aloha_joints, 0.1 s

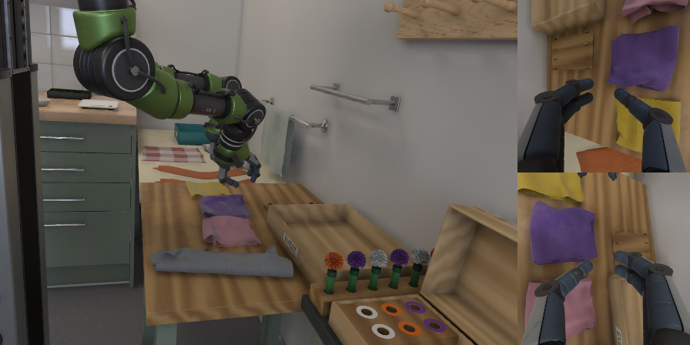R joints -36 4 79 26 -81 15, 439 124 122, 43 49 -76, 86 1 50, 30, tips 0 -25 146, 12 23 147, -12 23 147. L joints 23 -3 88 10 -107 -34, 440 279 123, 41 -38 -83, -90 0 -44, 29, tips 0 24 145, 12 -23 147, -12 -22 147. Torso joints 818. Camera 199 -919 455, 25 93 -28, 97 -23 10
[0.403, -0.045, 1.541, 0.169, -1.862, -0.597, 0.23, 0.000, 0.024, 0.145, 0.012, -0.023, 0.147, -0.012, -0.022, 0.147, -0.633, 0.068, 1.375, 0.448, -1.416, 0.259, 0.24, 0.000, -0.025, 0.146, 0.012, 0.023, 0.147, -0.012, 0.023, 0.147, 0.818]

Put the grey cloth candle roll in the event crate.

[0.403, -0.045, 1.541, 0.169, -1.862, -0.597, 0.23, 0.000, 0.024, 0.145, 0.012, -0.022, 0.147, -0.012, -0.022, 0.146, -0.644, 0.059, 1.418, 0.360, -1.494, 0.272, 0.28, 0.000, -0.027, 0.146, 0.012, 0.026, 0.147, -0.012, 0.025, 0.147, 0.818]
